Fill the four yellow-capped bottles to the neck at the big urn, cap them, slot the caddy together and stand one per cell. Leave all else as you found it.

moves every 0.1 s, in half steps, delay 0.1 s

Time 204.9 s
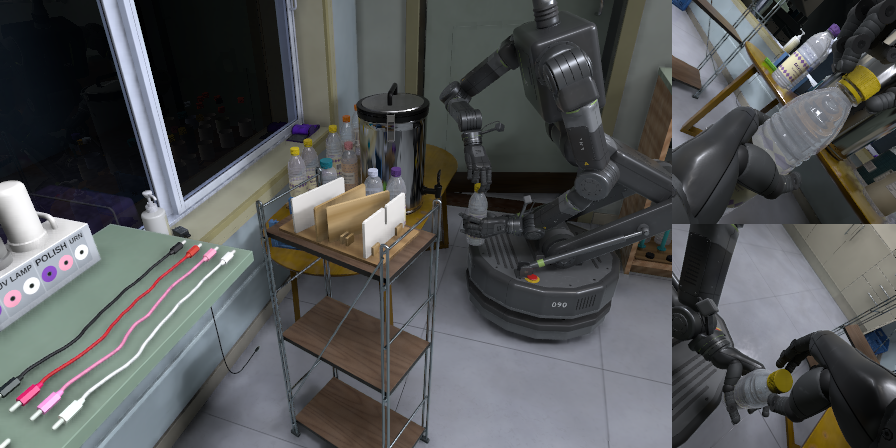C530 R614680613499600500522500402036t515521624i524572625m506572625r490540561l478539556e609631713 L607711620433502575575504566030t515482625i524427628m504448617r487444619l472412610e682653562

R499498498499376498500l501500502
R502498499500378500500r500500502
R502496499502390499500r500500501l500500502
R502496499502408499500
R502498499500444500500l500500501
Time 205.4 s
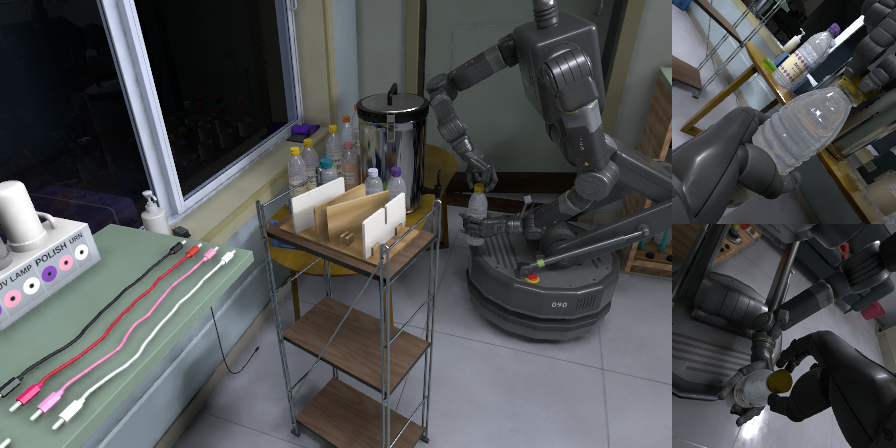C530 R613680613499600500594500465036t515522624i524572625m507572625r490540566l479539559e594620694 L607711620433502575575504567030t515482625i524427628m504448617r487444619l472412610e682653562

R501498502500474500500
hold
hold
hold
Lr501506498
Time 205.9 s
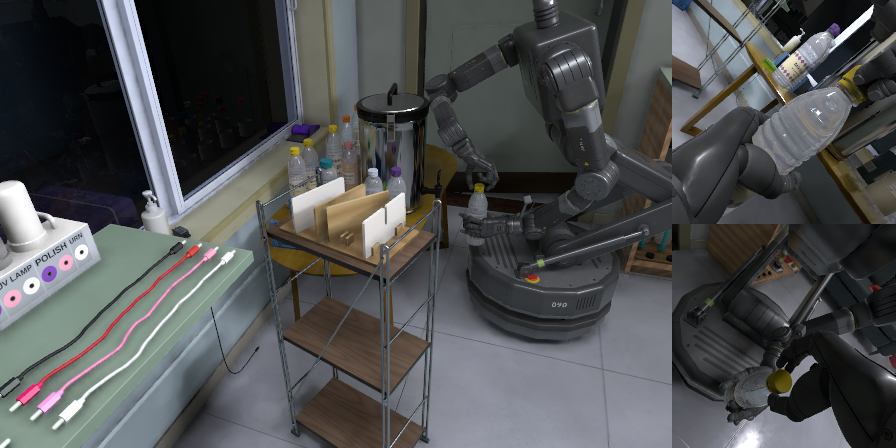C530 R613680613500600500600500491036t515522624i524572625m507572625r490540566l478539560e592618687 L607711620433502575575504566030t515482625i524427628m504448617r487444619l472412610e682653562

hold
Lr501506498
Li500502500r501506497
Lr502507496
hold
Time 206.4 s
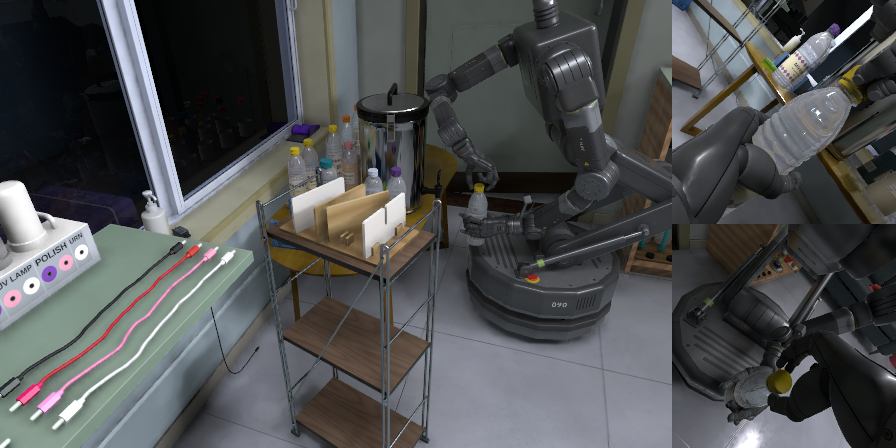C530 R613680613500600500600500490036t515522624i524572625m507572625r490540566l478539560e592618687 L607711619433502575575504566030t515482625i524427628m504448616r488448617l472412610e682653562

hold
hold
hold
Rt500506500i500494500m500494500
Rt500511500i500489500m500488500
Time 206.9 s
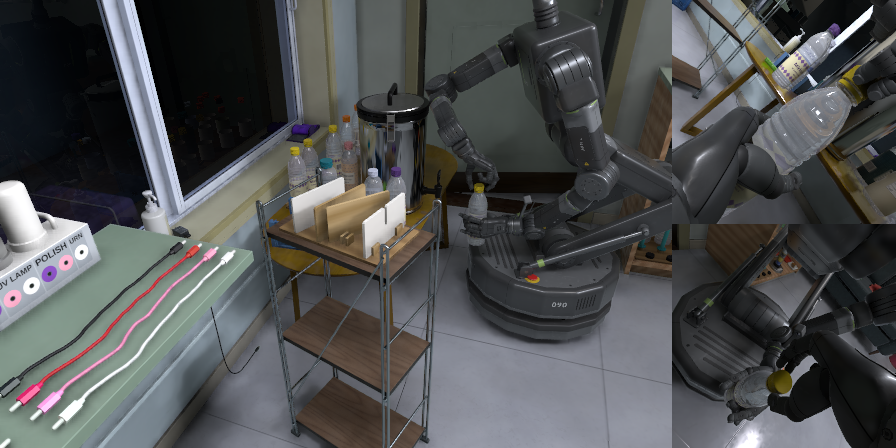C530 R613680613500600500600500490036t515522624i524572625m507572625r490540566l478539560e592618687 L607711619433502575575504566030t516482625i524427628m504448616r489449616l473412609e682653562

Rt500512500i500488500m500488500
Rt500505498i500499499m500499498
Rt502519493i499495497m499494495r500500497l501500498
Rt503531487i498490495m499489493
R502498499500516500500t503532487i498486495m499486494r500500497l501500497
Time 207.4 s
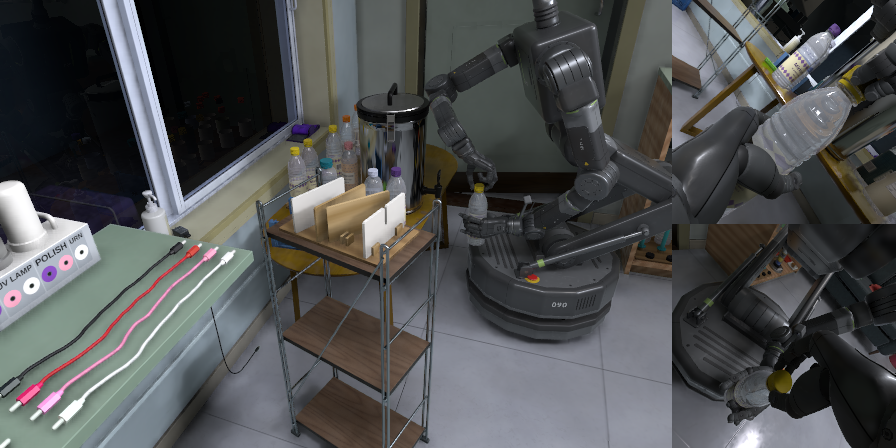C530 R613680613500600500600500490025t515527624i524566625m506567625r490540565l479539559e592618687 L607711620433502575575504567030t516482625i524427628m504449616r489449616l473412609e681653562

R502498499500542500500t503531488i497484495m499484494r500500497l501500497 Lr500505498
R503498501500568500500r500500497
R501498502498588501500r500500497l500500498 Li500502500
R501498502498600501500r500500497l500500498e531514588
R501498502500602500500
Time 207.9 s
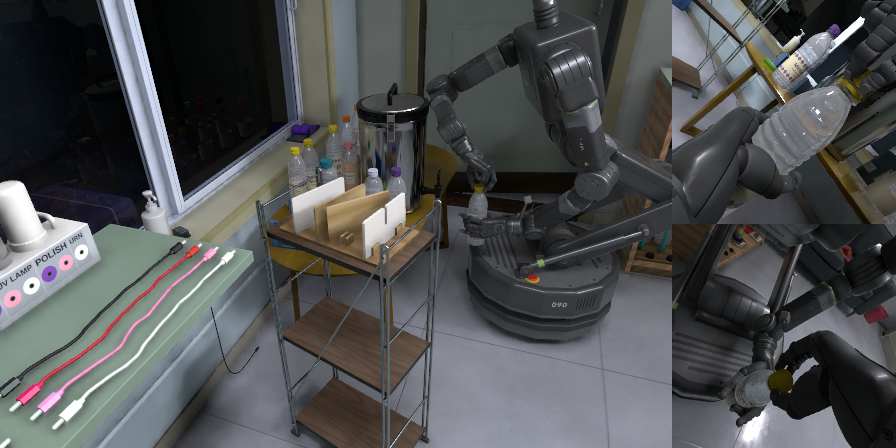C530 R613680613500600500592500460023t515528624i523565625m505566625r490540561l479539555e595621697 L607711619433502575575504566030t516482625i524427628m504449616r489449617l473412609e681653562

R503498501500604500500r500501498l500501498
R502498499500604500500
R502498499498598501500
R502498499498588501500r499501498l500501499
R502498499498572501500
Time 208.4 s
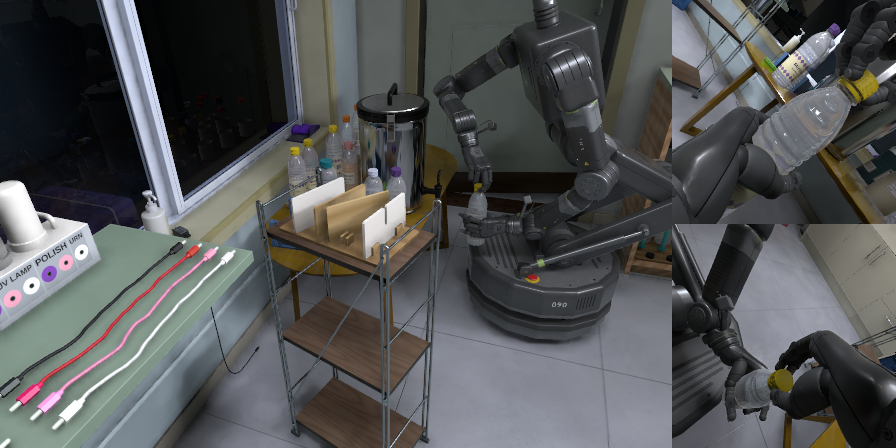C530 R613680613500600500523500403023t515528624i523565625m505566625r491541558l479540552e607628713 L607711620434502575575504566030t516482625i524426629m504449616r489449617l473412609e681653562

R500498500500556500500
R500498500500546500500r500502499l500501499
R500498500500542500500
R500498500501540502500
R500498500501540502500t509531488m500483492
